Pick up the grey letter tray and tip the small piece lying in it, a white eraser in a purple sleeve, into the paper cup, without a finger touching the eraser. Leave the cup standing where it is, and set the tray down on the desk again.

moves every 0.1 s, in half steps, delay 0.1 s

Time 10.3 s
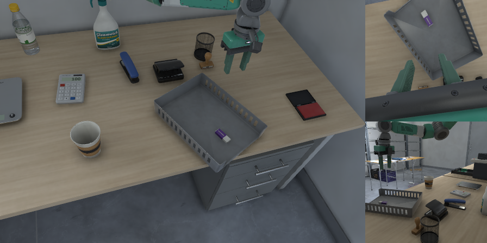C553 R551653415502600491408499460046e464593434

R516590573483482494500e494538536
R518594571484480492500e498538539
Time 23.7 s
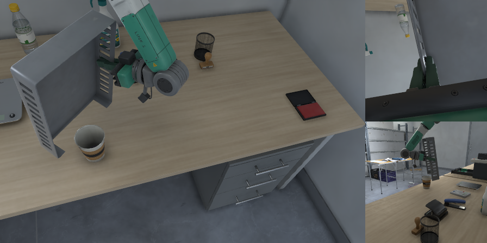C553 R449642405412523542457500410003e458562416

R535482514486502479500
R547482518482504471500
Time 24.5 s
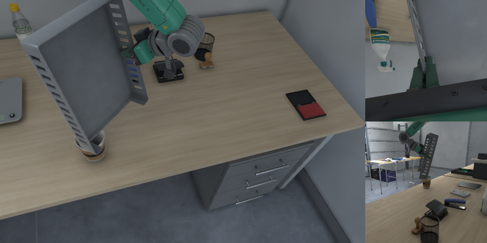C553 R469639412432564536451498413003e446546413

R579516522477512467500e485492501
R583522523477512469500e491498501
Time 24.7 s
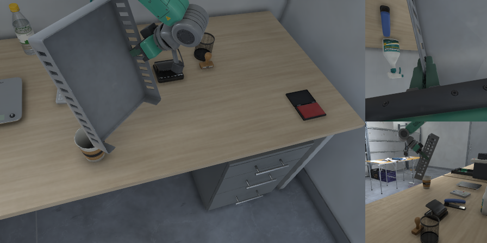C553 R476640414441573534448497415003e444545413

R589524523477512469500e497506501
R593528525474512470500e504514501
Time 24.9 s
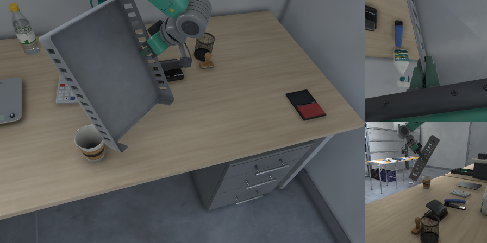C553 R484643416451582530444497417003e443546413

R596532523474512470500e510518501
R602536523474514470500e523524501
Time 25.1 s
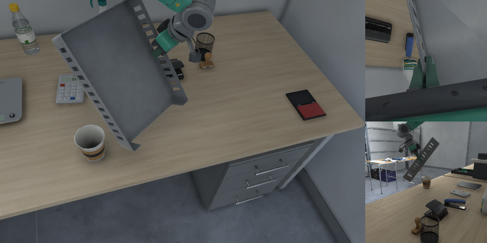C553 R493646418461589525440496420003e444547413

R606540523474514470500e529526501
R613544521472512472500e541534503
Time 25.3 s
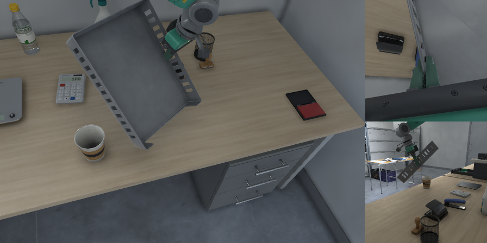C553 R502649420471594519436495423003e446550413

R618548520472510472500e551538504
R618548518473510474500e561542508
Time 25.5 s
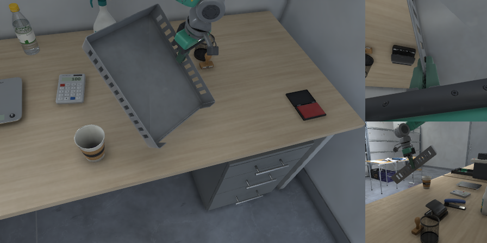C553 R513654422481598511433495426003e451554414

R615550515475510475500e566544511
R614554513474508477500e571546515
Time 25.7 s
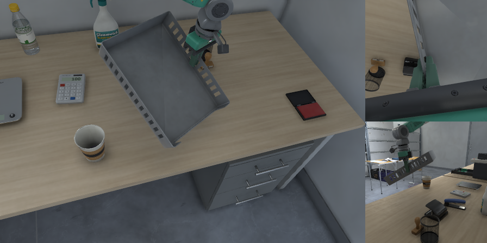C553 R524658424490599503430495429003e457558415

R613556510473506479500e575550521
R609562509475504481500e577554528
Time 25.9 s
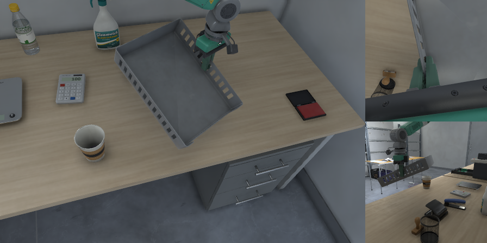C553 R535664425498600495428495431003e464563417

R603566507477502482500e575556535
R594578504477500482500e572564545
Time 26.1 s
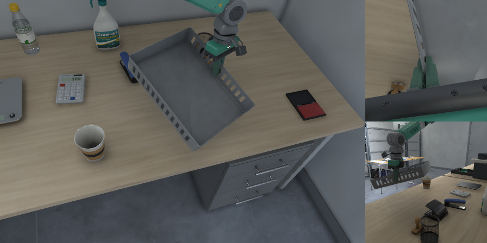C553 R545670426505599488426495433003e471569420

R579588503478500484500e565564551
R558600502479502487500e555568556
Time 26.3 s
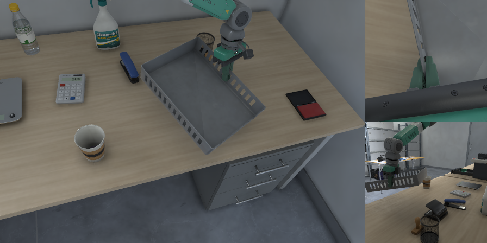C553 R554678426511598481426496433003e477575424

R539608502483502488500e548570560
R518608502484500491500e534568562
